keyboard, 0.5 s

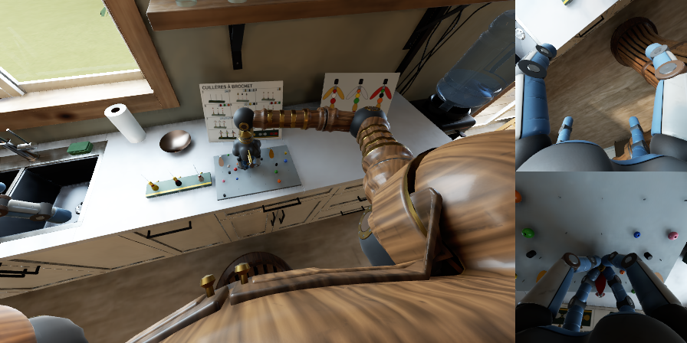R -46 704 497, 0 100 0, -85 0 53, 10, tips 0 -14 178, 15 0 178, 0 15 178, -15 0 178. L -412 265 40, 0 100 0, 90 0 44, 195, tips 0 110 179, 110 0 179, 0 -110 179, -110 0 179. Base. Camera 749, 0 84 54, 100 0 0

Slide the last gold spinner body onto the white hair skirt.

R> a43 r64 s15 x10
